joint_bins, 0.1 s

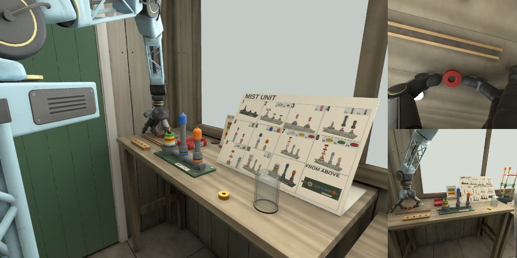R joints 8 63 19 81 -26 40 -42, 833 57 4, 0 2 -100, 46 89 2, 45, tips 0 -36 158, 30 124 157, 0 33 160, -30 124 157. Torso joints 544. Camera -216 -461 312, 93 28 -23, 28 -96 -1

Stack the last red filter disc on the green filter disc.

128 128 128 128 128 128 128 68 128 125 129 128 134 123 128 132 129 128 134 123 128
